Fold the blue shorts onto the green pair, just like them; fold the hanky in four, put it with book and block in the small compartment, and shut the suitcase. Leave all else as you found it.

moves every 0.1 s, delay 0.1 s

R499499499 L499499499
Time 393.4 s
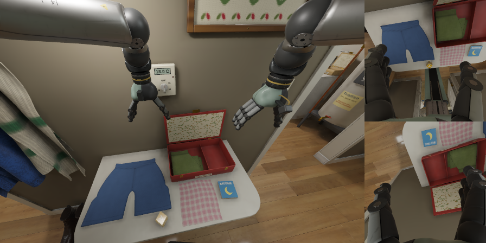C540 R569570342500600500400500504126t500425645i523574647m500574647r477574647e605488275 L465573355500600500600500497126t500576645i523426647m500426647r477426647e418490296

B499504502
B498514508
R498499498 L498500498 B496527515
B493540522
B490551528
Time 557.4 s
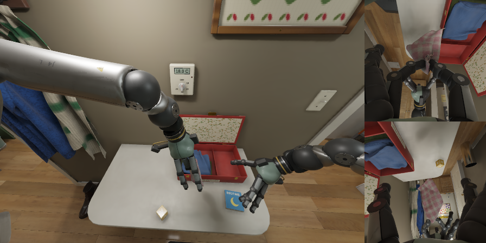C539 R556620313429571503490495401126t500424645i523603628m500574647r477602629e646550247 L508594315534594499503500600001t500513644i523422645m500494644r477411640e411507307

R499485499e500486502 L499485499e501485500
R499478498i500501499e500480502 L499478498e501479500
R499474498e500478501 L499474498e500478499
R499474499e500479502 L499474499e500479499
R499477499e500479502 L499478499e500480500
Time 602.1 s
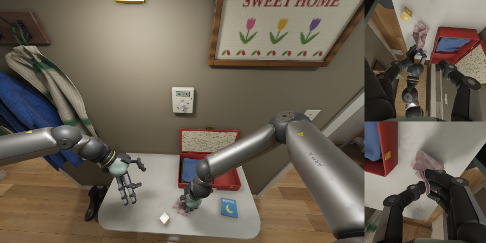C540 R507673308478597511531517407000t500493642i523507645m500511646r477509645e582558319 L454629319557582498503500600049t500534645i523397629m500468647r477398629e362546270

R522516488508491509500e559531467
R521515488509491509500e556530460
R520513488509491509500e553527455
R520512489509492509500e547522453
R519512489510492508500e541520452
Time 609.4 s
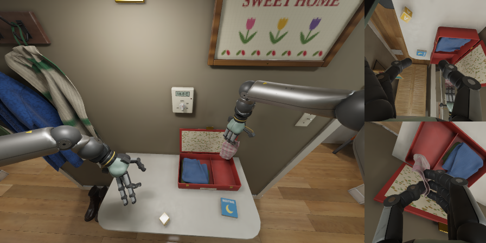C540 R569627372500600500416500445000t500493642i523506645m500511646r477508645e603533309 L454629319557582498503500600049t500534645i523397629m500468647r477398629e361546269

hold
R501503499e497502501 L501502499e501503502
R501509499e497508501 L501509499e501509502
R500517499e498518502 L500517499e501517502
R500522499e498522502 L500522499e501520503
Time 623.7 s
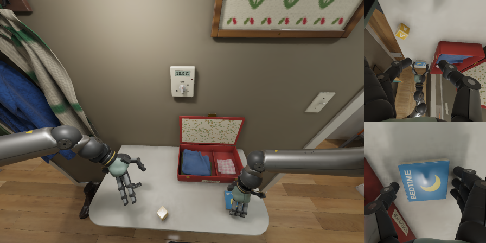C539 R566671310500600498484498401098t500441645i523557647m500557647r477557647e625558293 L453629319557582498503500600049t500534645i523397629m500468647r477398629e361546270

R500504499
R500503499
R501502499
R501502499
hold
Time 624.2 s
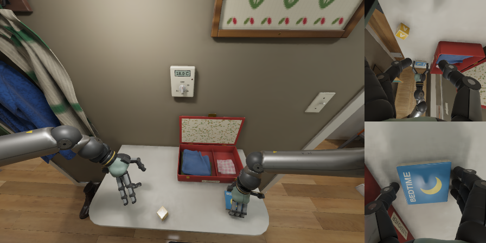C539 R566673310500600498484498401098t500441645i523557647m500557647r477557647e624559294 L453629319557582498503500600049t500534645i523397629m500468647r477398629e361546270

hold
R500499499
Rt500500499
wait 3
Rt500501500
Rt500504501i500497500m500497500r500497500
Rt500507501i500494500m500494500r500493500
Rt500510500i500491499m500491499r500490499
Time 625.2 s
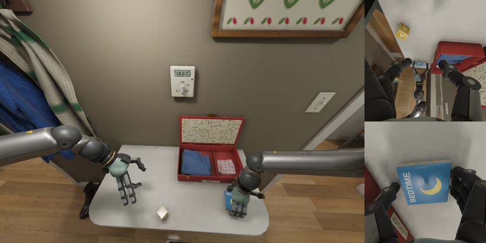C539 R566673310500600498484498401095t500443645i523556647m500556647r477556647e624559294 L453629319557582498503500600049t500534645i523397629m500468647r477398629e361546270

Rt500509500i500489500m500489500r500489500
Rt500507500i500490500m500490500r500495500
Rt500496500i500499500m500499500r500499500
Rt500504500i500498500m500498500r500497500
Rt500512500i500496500m500495500r500494500
Rt500517500i500494500m500494500r500491500
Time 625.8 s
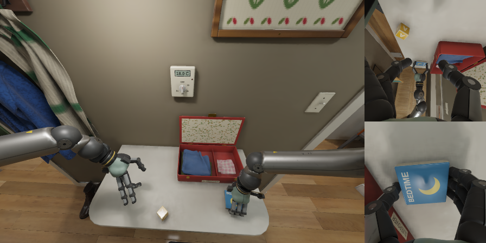C539 R566673310500600498484498401082t500447645i523547647m500547647r477547646e624559294 L453629319557582498503500600049t500534645i523397629m500468647r477398629e361546270

Rt500515500i500493500m500493500
Rt500518499i500489499m500489499r500487499
hold
hold
Ri500490500m500490500
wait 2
R500494500
R500488500500499501500
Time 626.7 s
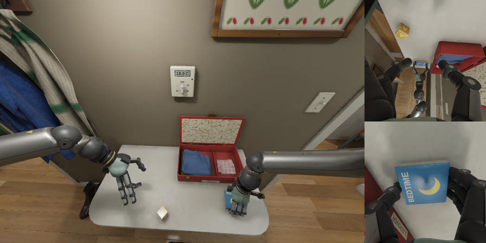C539 R566673310500600498484498401080t500449645i523546646m500546646r477546646e624559294 L453629319557582498503500600049t500534645i523397629m500468647r477398629e361546270

R500484499
R500483499500499500500
R500482499500499500500
R500482500500498500500
R501481502
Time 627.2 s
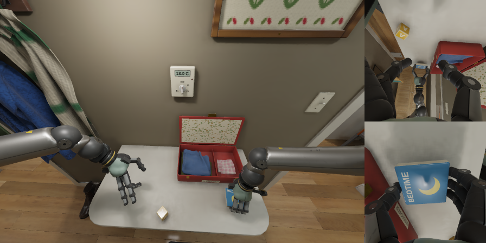C539 R566665310499600498485498401080t500449645i523546647m500546646r477546646e626555292 L453629319557582498503500600049t500534645i523397629m500468647r477398629e361546270

R501479503500499500500
R501478507500499500500
R501478511500498500500
R501480515500498500500
R502484517499498500500e495488505
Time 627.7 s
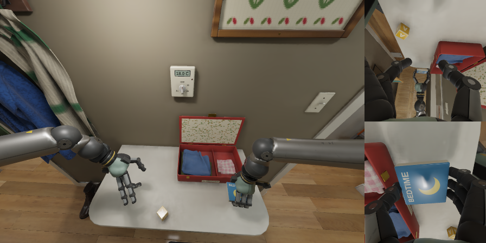C539 R566654314499600498488498401080t500449645i523546647m500546646r477546646e627549291 L453629319557582498503500600049t500534645i523397629m500468647r477398629e361546270

R501488520500498500500
R501491521
R502493524500499500500
R503494526500499500500
R503495527500498500500
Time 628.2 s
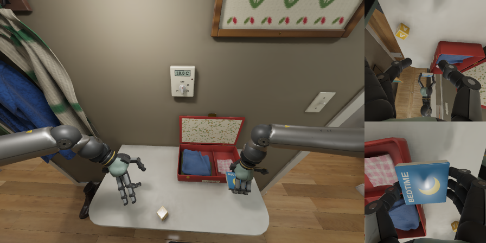C539 R567648325499600497491497400080t500449645i523546647m500546646r477546646e625545294 L453629319557582498503500600049t500534645i523397629m500468647r477398629e361546270

R503496528
R502498528501499500500
R502500528501498500500e486496513
R502502527e486498513
R502504527501498500500
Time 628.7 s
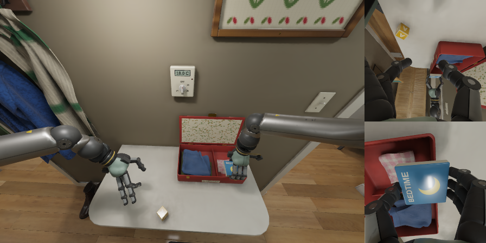C540 R568647341499600497494497400080t500449645i523546647m500546646r477546646e619543299 L453629319557582498503500600049t500534645i523397629m500468647r477398629e361546270

R502506524
R502507521501499500500
R501509514500499500500
R501510509
R501512506
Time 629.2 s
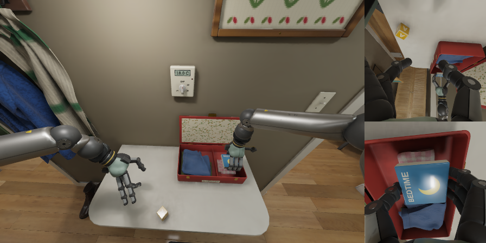C540 R568651353499600497497497400080t500449645i523546647m500546646r477546646e612546305 L453629319557582498503500600049t500534645i523397629m500468647r477398629e361546269

R501514504
R501516503
R500517501
R500517500
R501514500
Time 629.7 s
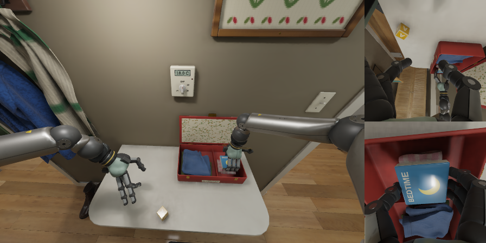C540 R568660356499600497497497400080t500449645i523546647m500546646r477546646e609550307 L453629319557582498503500600049t500534645i523397629m500468647r477398629e361546269

R501508499
R500502499
hold
hold
R500500499
R501503499
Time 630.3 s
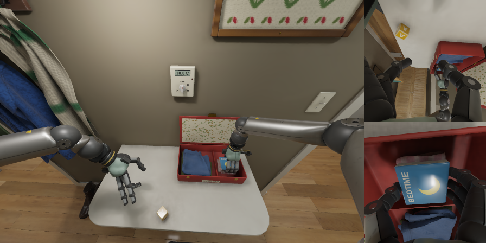C540 R568664356499600498497497400080t500449645i523546647m500546646r477546646e608553308 L454629319557582498503500600049t500534645i523397629m500468647r477398629e361546269

R501504499
R501505499
R500504499
R500504499
R500504499
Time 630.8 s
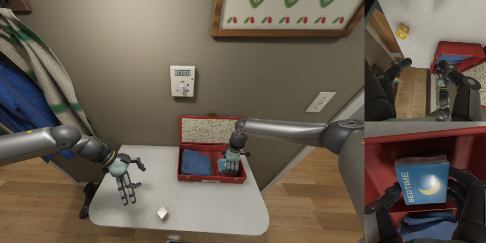C540 R568666356499600497497497400080t500449645i523546647m500546646r477546646e608554308 L453629319557582498503500600049t500534645i523397629m500468647r477398629e361546269

R500504499
R501503499
R501503499
hold
R500501499
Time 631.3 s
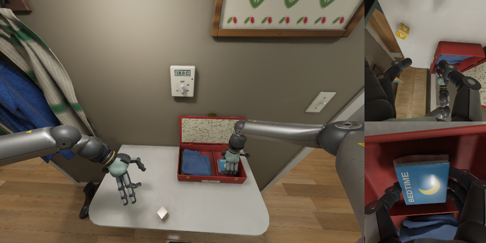C540 R568669356499600497497497400080t500449645i523546647m500546646r477546646e607556308 L454629319557582498503500600049t500534645i523397629m500468647r477398629e361546269

R500501499
R500502499
R501501499
R501501498
R501502498
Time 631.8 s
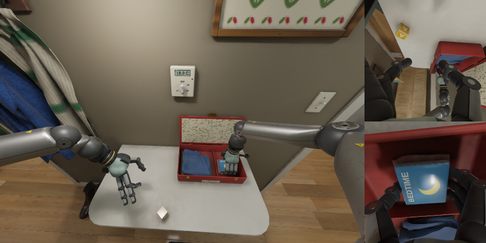C540 R568670356499600498497498400080t500449645i523546646m500546646r477546646e607557309 L454629319557582498503500600049t500534645i523397629m500468647r477398629e361546269

R501499499
hold
hold
hold
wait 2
Rt500516499i500492500m500492500r500490500
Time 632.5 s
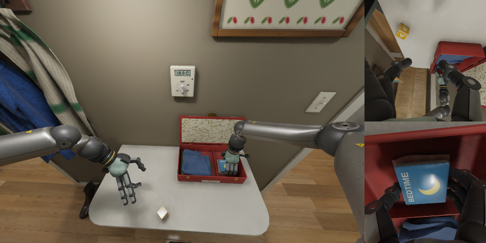C540 R568670356499600498497498400080t500448645i523546646m500546647r477546646e607557308 L454629319557582498503500600049t500534645i523397629m500468647r477398629e361546269

Rt500507500i500496500m500496500r500496500
Rt500500501i500501500m500501500r500501500
R500499498t500499500
Ri500501500m500501500r500501500
Rt500500499i500501500m500501500r500501500
Rt500499500i500502500m500502500r500502500
Rt500495500i500506500m500506500r500506500
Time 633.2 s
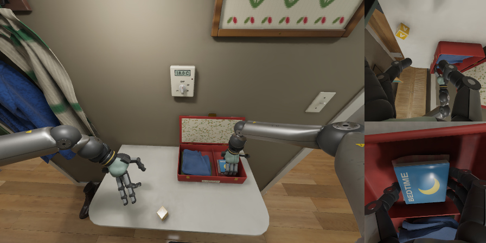C540 R568670356499600498497498400084t500446645i523547646m500547647r477547646e607557308 L454629319557582498503500600049t500534645i523397629m500468647r477398629e361546269

Ri500507500m500507500r500507500
Rt500498500m500505500
Rt500501500
Ri500501500
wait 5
R501498499
hold
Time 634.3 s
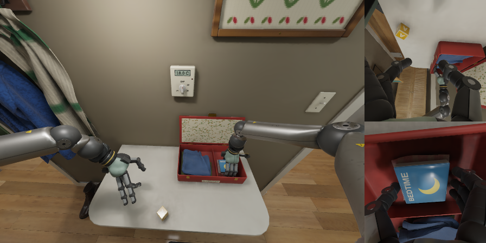C540 R568670356499600498497497400093t500444645i523554647m500554647r477554646e607557308 L454629319557582498503500600049t500534645i523397629m500468647r477398629e361546269

R500494499
R500488499501500499500
R500483500502500499500
R500480499
R500477498501500500500
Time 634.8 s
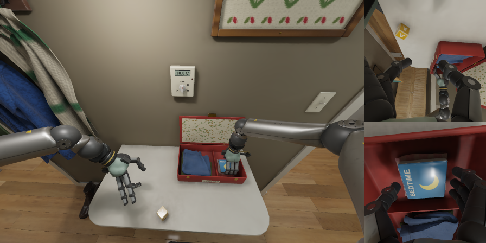C540 R568665356500600499497499400093t500444645i523554647m500554647r477554646e608554308 L454629319557582498503500600049t500534645i523397629m500468647r477398629e361546269

R500474498t500501500i500499500m500499500r500499500
R499474498500501500500t500503500r500498500
R496473497500503500500t500501500r500499500
R494475495500503500500t500503500i500497500m500497500r500497500
R493478493500503500500t500504500
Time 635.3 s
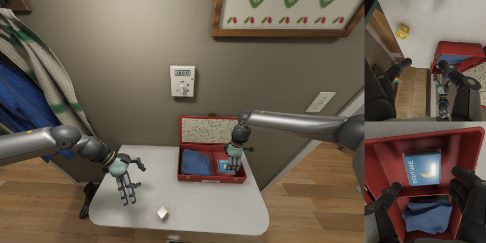C540 R567652356500600500495500400091t500445645i523554647m500553647r477553646e611547306 L453629319557582498503500600049t500534645i523397629m500468647r477398629e361546269

R491482491500503500500t500499500i500499500m500499500r500499500
R488485489500504500500t500502500i500497500m500497500r500496500
R486488488500504500500t500503500i500495500m500496500r500495500
R487491488499503500500t500504500m500496500
R491495491499502500500t500500501i500499500m500499500r500499500
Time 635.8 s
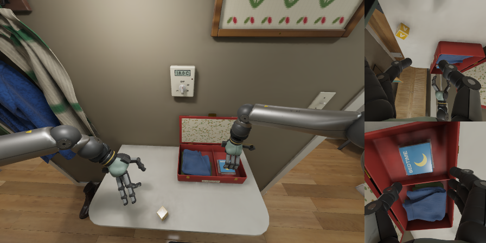C540 R562643351500600500488500401084t500448645i523550646m500550647r477549646e612543305 L453629319557582498503500600049t500534645i523397629m500468647r477398629e361546270

R497498496500501500500t500505500i500497500m500497500r500497500
Rt500501500i500499500m500499500r500499500
Ri500499500m500499500
hold
R495498496500501501500t500501500r500501500e497498502 L498497499500500499500
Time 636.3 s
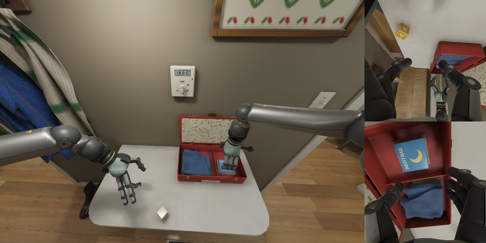C540 R560642349500600500486500401079t500450645i523547646m500547647r477546646e612543305 L454629319557582498503500600049t500534645i523397629m500468647r477398629e361546269

R487496492501502501500t500501500i500499500m500499500r500499500e495496503 L494495500500500498500
R481495489501503501500 L490493501500500497500
R478495488501504501500t500505500i500497500m500497500r500497500 L488491501500500496500
R477495488501505502500t500502500i500499500m500499500r500499500e490496506 L488490502500500496500
R475496487501505502500t500503500i500498500m500498500r500498500e490491506 L487490502500500495500
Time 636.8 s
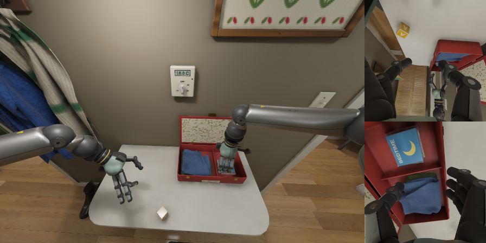C540 R553640345499600501482501402077t500452645i523546646m500546647r477545646e610542306 L450626319561579498504500600049t500534645i523397629m500468647r477398629e359547265

R474496486502505502500t500499500i500499500m500499500r500500501e487492507 L486489502500500495500
R472497484502505502500t500499500r500499500 L485488502500500495500
R471497483501506502500t500504500i500497500m500497500r500497500 L484487503500500495500
R469498482501506502500t500501500i500499500m500499500r500499500 L484487503499500494500
R469498481501506503500t500502500i500499500m500499500r500499500 L484488503499500494500
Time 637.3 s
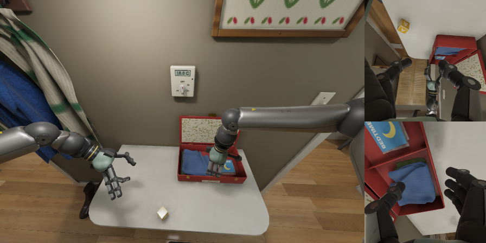C539 R538639338496600504472503404073t500453645i523544646m500544647r477544646e604539310 L442621321568573498503499600049t500534645i523397629m500468647r477398629e357550257

R469499480501506503500 L485488503500500494500
R468500478502506503500t500502500i500499500m500499500r500499500 L485487502500500495500
R467500478502507503500t500500499 L485488502500500495500
R467501477501507503500t500501500e475503511 L486489502500500495500
R465503476501507503500e472504512 L487489502500500495500
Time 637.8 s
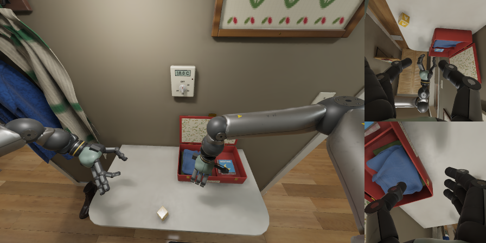C539 R520639327492599508461504408070t500455645i523543646m500543647r477543647e595542315 L433614323575566498503500600049t500534645i523397629m500468647r477398629e357551252

R466504476501507503500t500501500m500499500e471506511 L488489502499500495500
R467506475501508504500i500499500 L489490502500500496500
R468508475501508504500t500501500r500499500 L490491501500500496500
R469508475501507503500 L492492500500500497500
R471509477501506503500t500501500m500499500 L495495500500500498500
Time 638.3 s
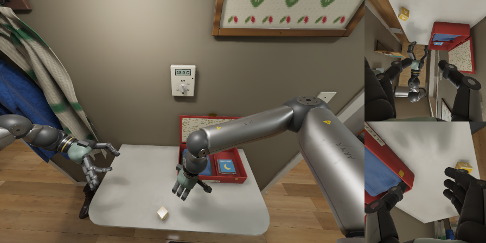C539 R502641314487599511448503415069t500456645i523542646m500542647r477542647e578545320 L426608325581559498503500600049t500534645i523397629m500468647r477398629e357552250

R473510478501506503500
R476510480501505503500t500503500i500498500m500499500r500499500
R479510481501504503500t500501500i500499500
R482512483501504503500
R484515484501503502500i500499500
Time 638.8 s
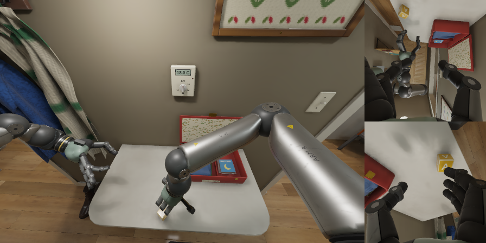C539 R487646303484598514439501421066t500458645i523541646m500541647r477541647e561551322 L425607325582557498503500600049t500534645i523397629m500468647r477398629e357552250

R486517486501503502500m500499500r500499500
R488518488501503502500
R490517489501502502500
R491516491
R494511493500501501500e491507498
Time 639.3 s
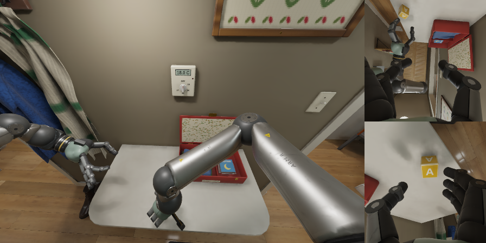C539 R480656296481597517435500424066t500458645i523540647m500541647r477541647e551560321 L425607325582557498503500600049t500534645i523397629m500468647r477398629e357552250

hold
hold
hold
hold
hold
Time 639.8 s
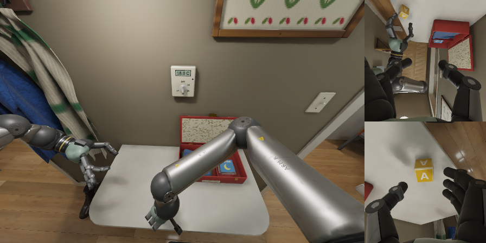C539 R478659295481597517434500425066t500458645i523540647m500541647r477541647e548562321 L425608325582557498503500600049t500534645i523397629m500468647r477398629e357552250

hold
L502499498
hold
R501500499
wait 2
R501502499t500501500
R501505499t500504500i500498500m500498500r500498500
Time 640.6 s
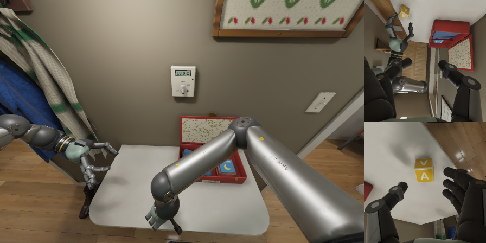C539 R478659295481597517434500425066t500458645i523540647m500541647r477541647e549563321 L425608325582557498503500600049t500534645i523397629m500468647r477398629e357552250

R502507499t500501500m500499500r500499500
R502508499t500503500m500498500r500498500
R501509499t500507500i500496500m500496500r500496500
R501510499t500501500i500499500m500499500r500499500
R501509498t500504500i500497500m500498500r500498500
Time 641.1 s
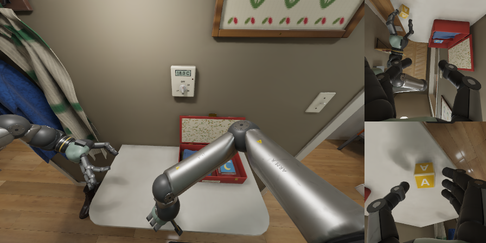C539 R478664295481597517434500425058t500462645i523537647m500538647r477538647e549566320 L425608325582557498503500600049t500534645i523397629m500468647r477398629e357552250

R502508498t500499500i500499500
R501507499
R501506499
R501504499
hold
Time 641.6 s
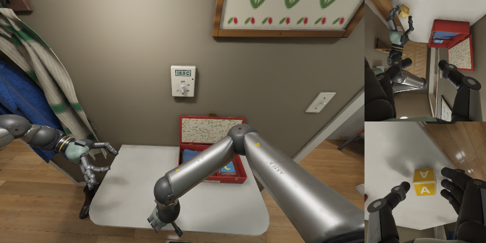C539 R478668294481597516434500425057t500462645i523536647m500537647r477537647e549569320 L425608325582557498503500600049t500534645i523397629m500468647r477398629e357552250

hold
Rt500502500i500498500m500498500r500498500
Rt500505500i500495500m500495500r500495500
Rt500509500i500492500m500492500r500492500
Rt500511500i500489500m500489500r500489500
Rt500512500i500489500m500488500r500488500
R501499499t500503500i500498500m500498500r500498500
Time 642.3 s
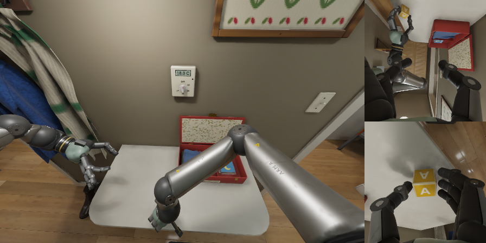C539 R478669294481597517434500425043t500469645i523529647m500530647r477530647e549569320 L425608325582557498503500600049t500534645i523397629m500468647r477398629e357552250

Rt500506498i500498499m500498499r500498499
Rt500511496i500496498m500496498r500496498
Rt500513496i500494498m500493498r500494498
Rt500513496i500493498m500492498r500492498
Rt500510497i500495499r500494498
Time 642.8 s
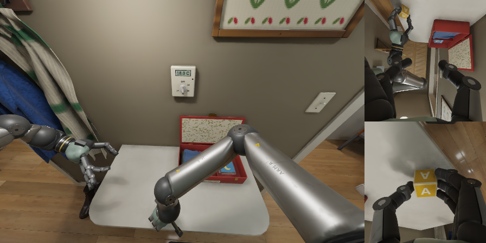C539 R478669294481597517434500425036t500474644i523525646m500527646r477526646e549569320 L425608325582557498503500600049t500534645i523397629m500468647r477398629e357552250

Rt500508498i500496500m500494499r500495499
hold
hold
R501490499i500496499
R502480500501501500500
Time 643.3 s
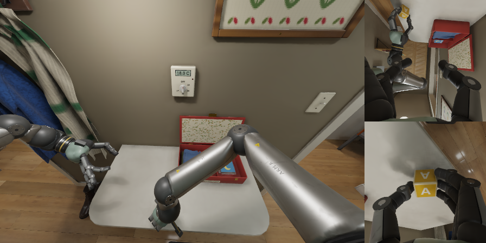C539 R478669294481597517434500425036t500473645i523525647m500527647r477526646e549569320 L425608325582557498503500600049t500534645i523397629m500468647r477398629e357552250

R503475501501502500500
R504475501500502500500
R506477502500503500500
R508479504500504500500e505481503
R511482506500504500500e507475504
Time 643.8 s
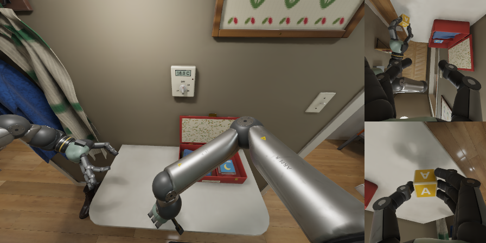C539 R480657296481597518432500427036t500473645i523525646m500527647r477526646e550562321 L425608325582557498503500600049t500534645i523397629m500468647r477398629e357552250

R515482509500505500500e509470501
R520482513500506500500e517473502
R526483516500507500500
R530485520500508500500
R533486523500509500500
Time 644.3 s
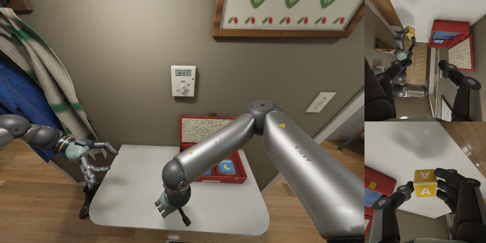C539 R489647302483597520424500434036t500473645i523525646m500527647r477526646e559548322 L425608325582557498503500600049t500534645i523397629m500468647r477398629e357552250

R535489524500509500500
R536491524500509500500 L501499499
R535494523500508500500
R533497523500508500500
R534498523500509500500e534497489
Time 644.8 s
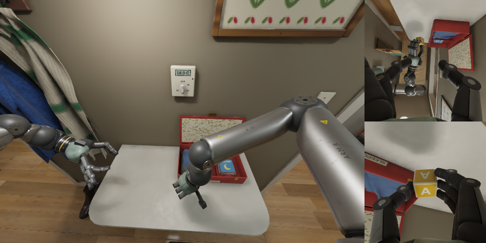C539 R507642316486597522415500448036t500473645i523525646m500527647r477526646e581544320 L425608325582557498503500600049t500534645i523397629m500468647r477398629e356552250

R536498524500509500500e534495487
R536498524501509500500
R537498525501509500500
R538498526500509500500
R536498525500508500500
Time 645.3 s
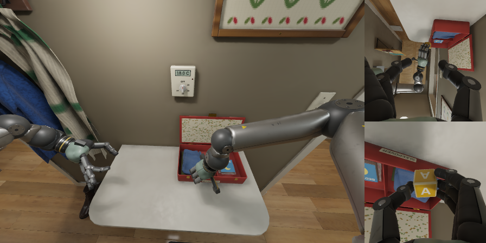C539 R525642330490597524407500463036t500473645i523525646m500527647r477526646e600543312 L425608325582557498503500600049t500534645i523397629m500468647r477398629e356552250

R536498526500508499500
R535499526500509499500
R534499527501509500500
R532499526501508500500
R530499526500508500500
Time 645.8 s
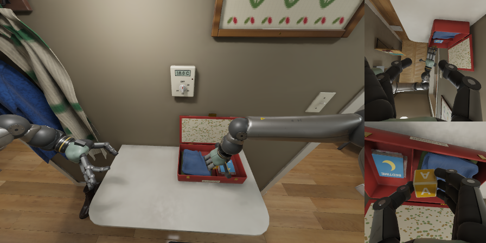C539 R544641344494597525402500478036t500473645i523525646m500527647r477526646e613543305 L425608325582557498503500600049t500534645i523397629m500468647r477398629e356552250

R528500527500508500500
R527502529501508500500
R527505531501508500500
R526508531500508500500
R524510529500508500500
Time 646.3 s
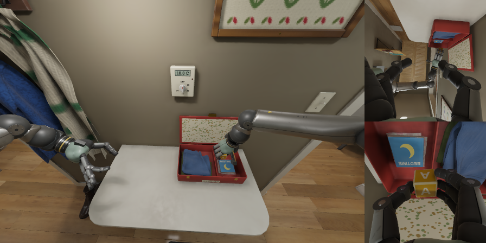C539 R559643361498597526400500492036t500473645i523525646m500527647r477526646e616545302 L425608325582557498503500600049t500534645i523397629m500468647r477398629e356552250

R519511525501506500500
R515512520501504500500
R510514514500503500500
R506515509
R504518506
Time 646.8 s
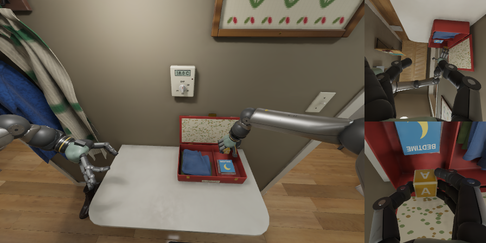C540 R568650373501597525400500503036t500473645i523525646m500527647r477526646e613550305 L425608325582557498503500600049t500534645i523397629m500468647r477398629e356552250

R503520504e493510505
R502522502e494510504
R502520501501500500500e494510504
R501512500
R500503499
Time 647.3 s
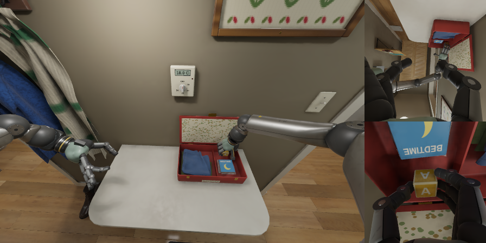C540 R569661376501597525400500503036t500473645i523525646m500527647r477526646e610555307 L425608325582557498503500600049t500534645i523397629m500468647r477398629e356552250

hold
hold
R501499499
R501501499
R501504499
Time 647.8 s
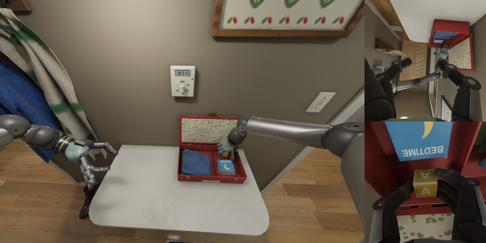C540 R569662376501597526400500503036t500473645i523525646m500527647r477526646e610556307 L425608325582557498503500600049t500534645i523397629m500468647r477398629e356552250

R501505499
R501505499
R501505499
R500505499
R500504498
